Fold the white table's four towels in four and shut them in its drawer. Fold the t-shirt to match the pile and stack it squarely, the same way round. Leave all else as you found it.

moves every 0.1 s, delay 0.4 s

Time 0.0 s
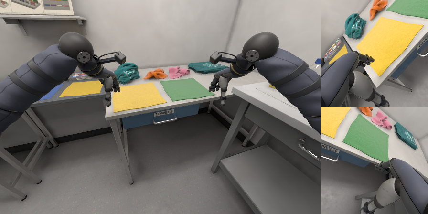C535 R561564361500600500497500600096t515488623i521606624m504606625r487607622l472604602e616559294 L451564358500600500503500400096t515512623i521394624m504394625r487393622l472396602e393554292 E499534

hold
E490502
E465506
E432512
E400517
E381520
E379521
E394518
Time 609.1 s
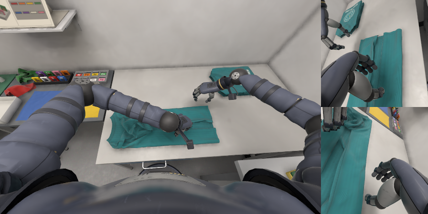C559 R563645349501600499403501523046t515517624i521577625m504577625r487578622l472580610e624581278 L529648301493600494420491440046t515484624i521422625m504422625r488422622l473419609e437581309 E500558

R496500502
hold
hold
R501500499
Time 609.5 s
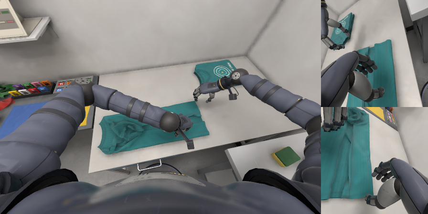C559 R563645350500600500403500523046t515517624i521577625m504577625r487578622l472580610e622581280 L529647302493600495420491440046t515484624i521422625m504422625r488422622l473419609e435582311 E500558

L500500500
hold
hold
hold
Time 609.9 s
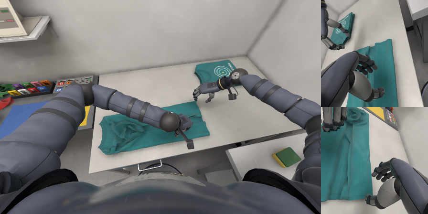C559 R563645350500600500403500523046t515517624i521577625m504577625r487578622l472580610e623581280 L529647302493600495420491440046t515484624i521422625m504422625r488422622l473419609e436582311 E500558

hold
hold
hold
R500499500e501503500 Le500502501
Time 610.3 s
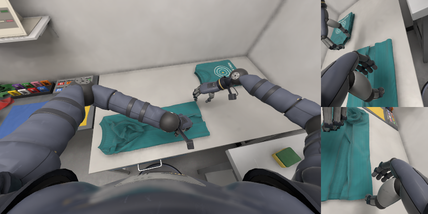C559 R563645350500600500403500523046t515517624i521577625m504577625r487578622l472580610e624581280 L529647301493600495420491440046t515484624i521422625m504422625r488422622l473419609e436582310 E500558

Re502506500 L500499500e500504502
R500499500e503507500 Le500505503
Re503507500 L500499500e500505503
Re502509500 Le500506503
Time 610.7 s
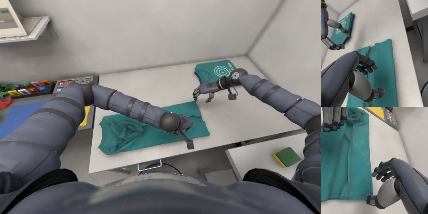C559 R563645350500600500403500523046t515517624i521577625m504577625r487578622l472580610e623581280 L529647301493600495420491440046t515484624i521422625m504422625r488422622l473419609e436582311 E500558

Re502510500 Le500506503
Re503511500 Le500507504
Re503512500 Le500508504
Re503513500 Le500508504
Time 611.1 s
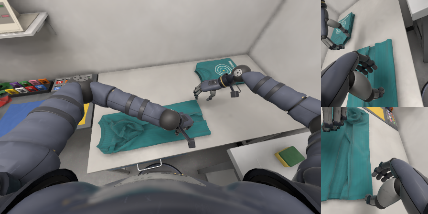C559 R563640350500600500403500523046t515517624i521577625m504577625r487578622l472580610e624579280 L529642301493600495420491440046t515484624i521422625m504422625r488422622l473419609e436579312 E500558

R500499500e502514500 L500499500e500508503
Re502513500 Le500507503
Re502512501 Le500507503
Re502513501 Le501508503
